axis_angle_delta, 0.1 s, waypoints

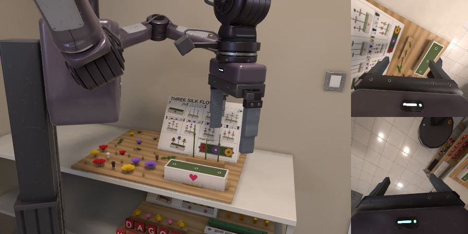R 290 -439 458, 0 0 -100, 0 100 0, 110. L 594 259 292, 0 0 -100, -27 -96 0, 110. Base. Camera 75 -857 622, 26 92 -29, 96 -26 3

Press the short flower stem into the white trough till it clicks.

right position: 0.0 -0.1 0.0; rotation: -0.66 -0.75 -0.01 0.1
left position: -1.0 0.7 -2.7; rotation: -0.40 -0.23 0.89 0.1; gripper: 6.9
base: 0.0 0.0 0.0
